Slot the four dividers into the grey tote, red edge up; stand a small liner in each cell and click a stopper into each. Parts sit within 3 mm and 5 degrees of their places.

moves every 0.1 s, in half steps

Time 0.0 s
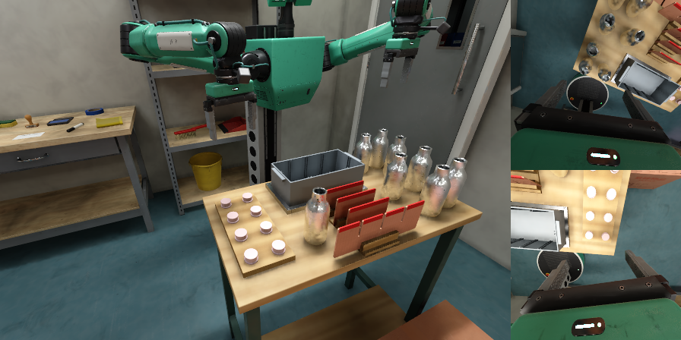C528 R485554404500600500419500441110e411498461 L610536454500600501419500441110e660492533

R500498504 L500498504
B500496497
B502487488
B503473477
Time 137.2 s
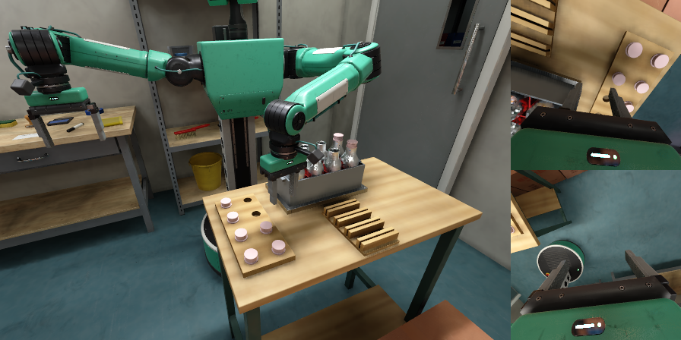C528 R384554396500600499404500471110e334498475 L513595381500600501414500448052e577519447

L442534456
L462524469
L479514483
L492504493
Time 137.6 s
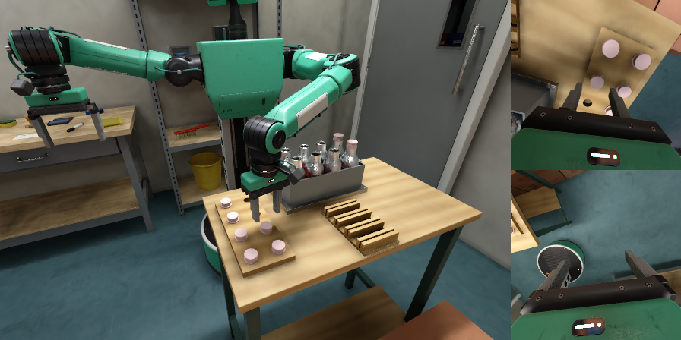C528 R384554396500600500404500471110e334498475 L503600374500600500414500448052e563525443

hold
hold
hold
hold
L503508503
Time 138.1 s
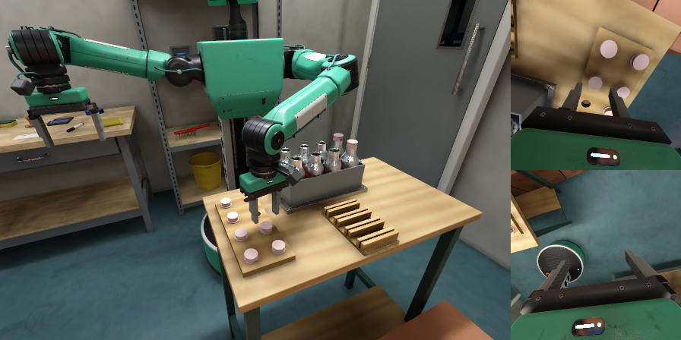C528 R384554396500600500404500471110e334498475 L503601373500600500414500449052e563525443

L503522503
L503536503
L501542502
L501536502
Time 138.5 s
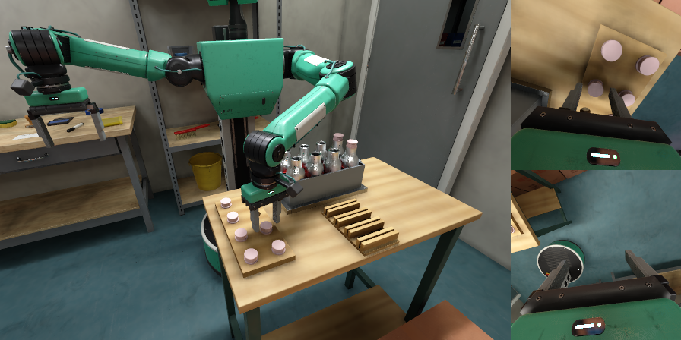C528 R384554396500600500404500471110e334498475 L503609373500600500414500448052e562529443

L502524504
L503510501
hold
hold
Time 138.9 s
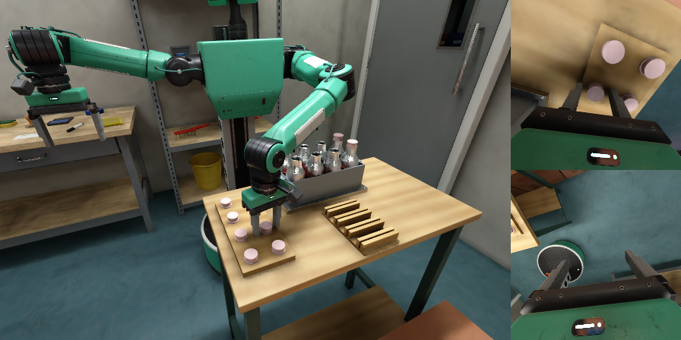C528 R384554396500600499404500471110e334498475 L503611373500600500414500448052e561531443

L502498504500500500460
L502498504500500500460
L502498504500500500460
L501496502500500500490
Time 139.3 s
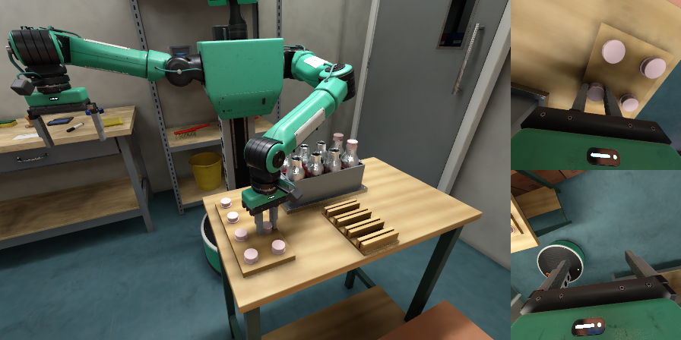C528 R384554396500600500404500471110e334498475 L503611373500600500414500449030e561531443

L501496502500500500490
L501498502500500500490
hold
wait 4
L502482504
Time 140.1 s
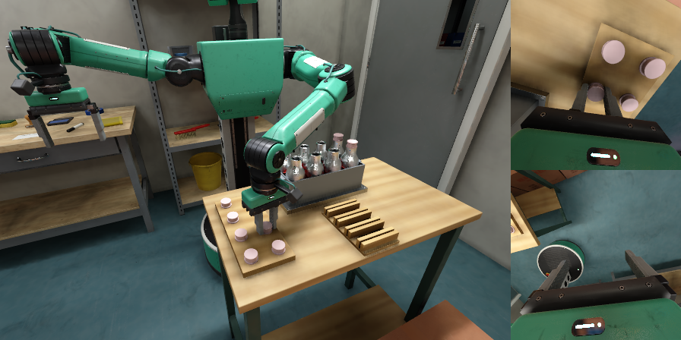C528 R384554396500600500404500471110e334498475 L503611373500600500414500449030e561531443

L502462504
L502432504
L503408505
L507394510
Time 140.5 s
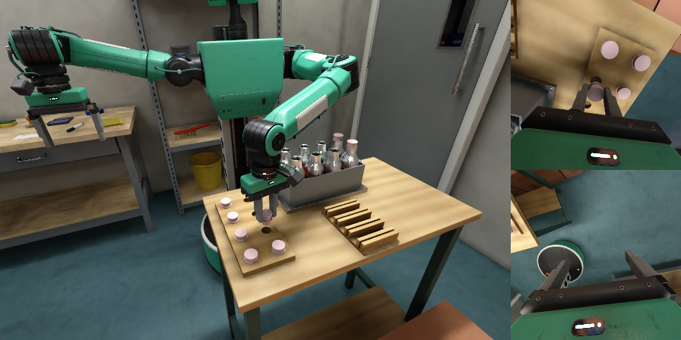C528 R384554396500600500404500471110e334498475 L504598373500600500414500449030e564524443

L513392518
L525396535
L537408551
L551428567e577448533
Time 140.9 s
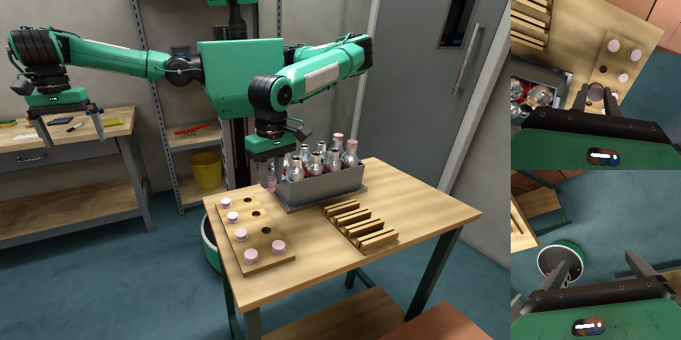C528 R384554396500600500404500471110e334498475 L508577380500600500414500449030e574511446

L561450580e587456541
L567470588
L569484592
L569492592
